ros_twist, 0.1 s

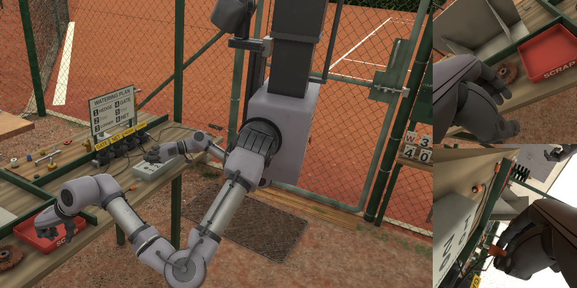R 572 -151 103, 97 3 -23, -2 100 4, 8, tips 14 35 124, 21 59 126, 5 57 125, -12 42 56, -28 40 51. L 509 453 165, 0 -4 -100, -100 0 0, 32, tips 15 -23 124, 23 -71 125, 5 -70 125, -11 -40 66, -27 -38 59. Base. Camera -122 1054 893, 27 -85 -46, -94 -34 7

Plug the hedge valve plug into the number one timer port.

right_twist: {linear: {x: -0.005, y: -0.002, z: -0.073}, angular: {x: 0.18, y: -0.60, z: -0.09}}
right_gripper: {position: 0.000}
right_thumb: {thumb_x: 0.000, thumb_y: 0.000, thumb_z: 0.000}
right_index: {index_x: 0.000, index_y: 0.000, index_z: 0.000}
right_middle: {middle_x: 0.000, middle_y: 0.000, middle_z: 0.000}
right_ring: {ring_x: 0.000, ring_y: 0.000, ring_z: 0.000}
right_little: {little_x: 0.000, little_y: 0.000, little_z: 0.000}
left_twist: {linear: {x: 0.000, y: 0.000, z: 0.000}, angular: {x: 0.00, y: 0.00, z: 0.00}}
left_gripper: {position: 0.033}
left_thumb: {thumb_x: 0.000, thumb_y: 0.000, thumb_z: 0.000}
left_index: {index_x: 0.000, index_y: 0.000, index_z: 0.000}
left_middle: {middle_x: 0.000, middle_y: 0.000, middle_z: 0.000}
left_ring: {ring_x: 0.000, ring_y: 0.000, ring_z: 0.000}
left_little: {little_x: 0.000, little_y: 0.000, little_z: 0.000}
cmd_vel: {linear: {x: 0.000, y: 0.000}, angular: {z: 0.00}}
